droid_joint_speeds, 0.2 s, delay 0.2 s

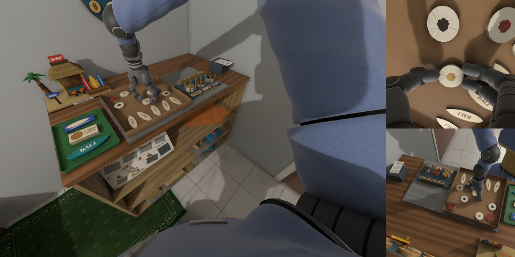R joints 125 6 -124 94 -58 32 -66, 771 91 31, 1 0 -100, -45 -89 -1, 40, tips 0 -31 159, 15 30 159, -15 32 160. Torso joints 462. Base. Camera 133 -20 456, 65 -15 -74, -23 -97 0

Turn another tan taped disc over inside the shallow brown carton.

[0.19, -0.09, -0.04, 0.07, 0.00, -0.22, -0.16, 0.85, 0.000, 0.000, 0.000, 0.000, 0.000, 0.000, 0.000, -0.006, 0.001, 0.000, 0.000, 0.000, 0.00]
